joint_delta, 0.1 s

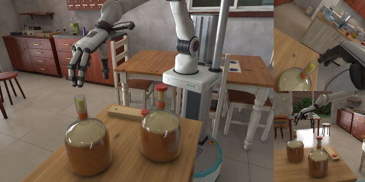R joints 6 22 85 15 34 -40, 800 -14 1153, 17 3 -99, 97 15 17, 134, tips 22 -10 177, 34 143 178, 9 147 178, -14 57 94, -31 55 85. Torso joints 563. Base. Camera 1199 583 1426, -66 -61 -43, -66 75 -4

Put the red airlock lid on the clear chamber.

R478452530410505619478t500511500i500488500m500488500r500500500l500500499 B500500500
